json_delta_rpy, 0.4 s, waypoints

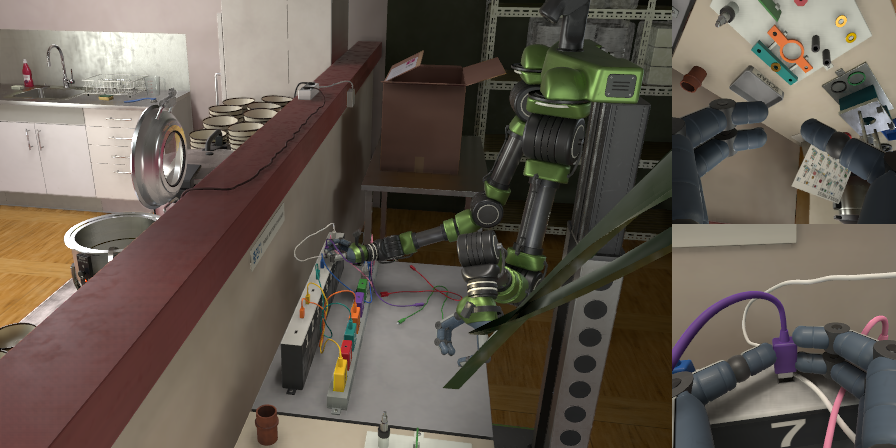R 715 -159 181, 99 -11 0, -11 -99 5, 12, tips 0 -14 128, 12 15 131, -12 15 131. L 296 657 342, 37 20 -91, -65 75 -9, 25, tips 0 21 129, 12 -20 131, -12 -20 130. Base. Camera 362 1750 1097, 15 -91 -39, -99 -17 1

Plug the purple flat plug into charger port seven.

{"right": {"position": {"x": 0.9, "y": -0.4, "z": -10.7}, "rotation": {"roll": -0.2, "pitch": -0.2, "yaw": 0.1}, "grip": 0.00, "thumb": {"thumb_x": 0.0, "thumb_y": 14.6, "thumb_z": -9.6}, "index": {"index_x": 0.0, "index_y": -13.4, "index_z": -7.4}, "middle": {"middle_x": 0.0, "middle_y": -13.5, "middle_z": -7.6}}, "left": {"position": {"x": -0.3, "y": 0.0, "z": 0.1}, "thumb": {"thumb_x": 0.0, "thumb_y": -0.4, "thumb_z": -0.3}, "index": {"index_x": 0.0, "index_y": -0.1, "index_z": -0.1}, "middle": {"middle_x": 0.0, "middle_y": -0.1, "middle_z": -0.1}}}
